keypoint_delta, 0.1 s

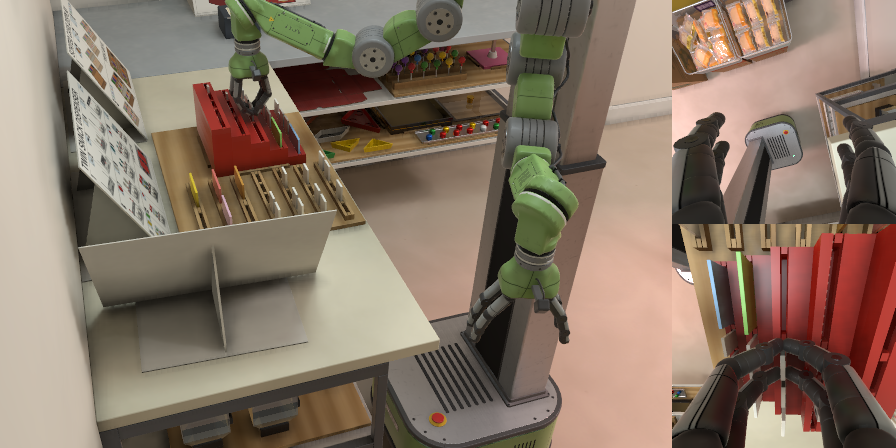R -195 891 1674, 0 100 0, -94 0 -35, 0, tips 19 -6 146, 18 5 145, -18 7 146, -18 -9 146. L 320 901 924, 0 100 0, -100 0 1, 126, tips 18 74 147, 18 -74 147, -18 -74 147, -18 74 147. Base. Camera 1872, 1 60 80, 100 -2 0

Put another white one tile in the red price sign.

R500500500508501503492501497t500491501i500510501m500509500r500494500 L500500500 B500500500
